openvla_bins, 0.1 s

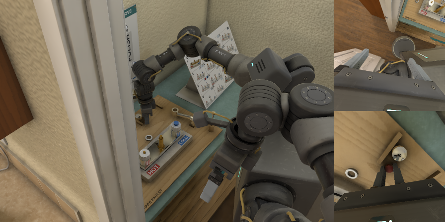R -98 42 1556, 0 73 69, -20 -67 71, 21. L 112 138 687, -20 69 69, 55 -51 66, 110. Base. Camera 1129, 0 -72 -69

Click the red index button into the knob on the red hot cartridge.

128 122 121 128 128 128 25 128 128 128 128 128 128 255 128 128 128
